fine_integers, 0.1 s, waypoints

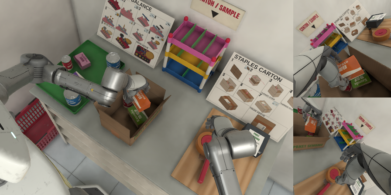R 601 -279 1122, 0 0 -100, 78 63 0, 59, tips 12 13 134, 25 88 136, 7 89 136, -12 89 131. L 584 68 1047, 0 0 -100, -97 23 0, 36, tips 13 -14 134, 17 -84 135, 7 -48 72, -11 -45 63. Base. Camera 123 -284 2024, 42 28 -86, 64 -76 6
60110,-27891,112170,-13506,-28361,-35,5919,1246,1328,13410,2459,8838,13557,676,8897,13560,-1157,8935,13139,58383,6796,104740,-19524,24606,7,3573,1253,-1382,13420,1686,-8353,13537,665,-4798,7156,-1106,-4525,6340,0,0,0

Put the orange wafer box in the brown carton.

60115,-27780,112205,-13510,-28341,9,5934,1282,1328,13386,2443,8760,13555,674,8902,13556,-1154,8923,13138,58265,6945,96688,-19525,24595,-20,2098,1348,-1940,13399,1717,-7832,13480,665,-4799,7148,-1101,-4444,6406,3,31,-3
